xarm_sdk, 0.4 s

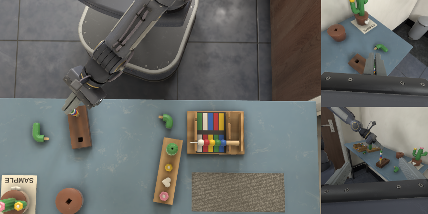R 356 -317 277, 34 93 -11, 94 -33 11, 110. L 537 19 174, 69 -38 -61, -48 -88 0, 3. Base. Camera 604 321 1434, -12 -5 -99, -34 94 0
right.set_servo_cartesian([356.3, -316.6, 276.6, 135.3, -81.1, 115.0])
right.set_gripper_position(850)
left.set_servo_cartesian([537.3, 18.5, 174.1, -179.9, -52.5, -29.0])
left.set_gripper_position(21)
base.move(0.0, 0.0, 0.0)

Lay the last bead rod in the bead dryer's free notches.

right.set_servo_cartesian([356.4, -316.6, 276.6, 135.2, -81.0, 115.1])
left.set_servo_cartesian([536.5, 25.5, 202.3, -179.4, -50.7, -30.3])
left.set_gripper_position(0)
